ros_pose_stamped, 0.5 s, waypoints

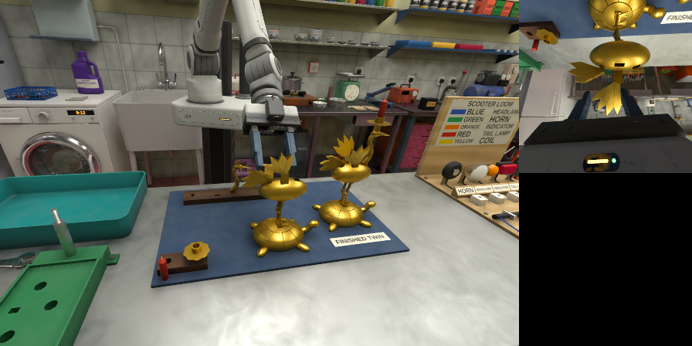R 692 336 216, 74 21 -64, -32 94 -6, 54. Camera 1118 340 408, -89 -7 -45, -11 99 5
pose: {position: {x: 0.6917, y: 0.3357, z: 0.2160}, orientation: {x: -0.160, y: 0.893, z: 0.042, w: 0.419}}
gripper: {position: 0.0544}

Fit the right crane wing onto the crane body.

pose: {position: {x: 0.6899, y: 0.3326, z: 0.2194}, orientation: {x: -0.174, y: 0.898, z: 0.024, w: 0.405}}
gripper: {position: 0.0444}
